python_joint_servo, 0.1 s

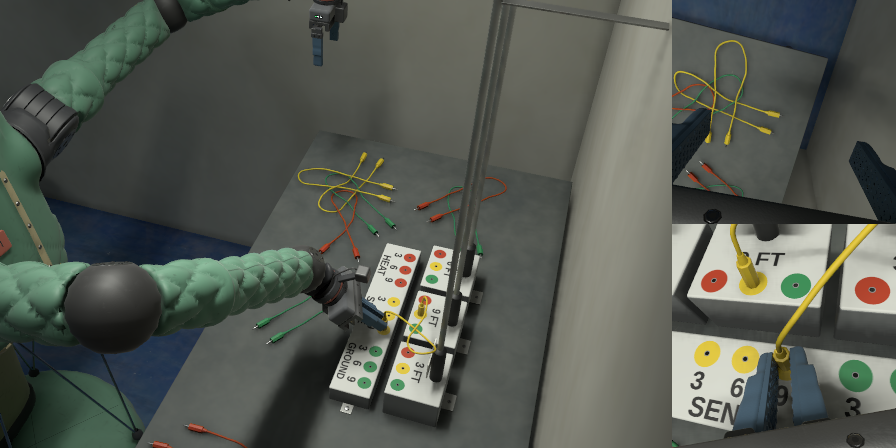R joints 114 8 -128 103 -131 46 102, 829 159 65, 68 23 -70, 33 -94 1, 12. L joints -32 87 58 105 94 -116 14, 539 720 302, 0 0 -100, 0 100 0, 110. Torso joints 509. Base. Camera 1032 -835 1249, -21 71 -68, 95 30 1
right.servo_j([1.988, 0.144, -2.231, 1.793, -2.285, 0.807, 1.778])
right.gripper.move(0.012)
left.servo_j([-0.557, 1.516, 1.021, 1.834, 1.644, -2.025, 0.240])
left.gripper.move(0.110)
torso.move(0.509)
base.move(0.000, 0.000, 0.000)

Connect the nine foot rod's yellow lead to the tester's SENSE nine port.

right.servo_j([1.982, 0.144, -2.231, 1.792, -2.290, 0.807, 1.780])
right.gripper.move(0.001)
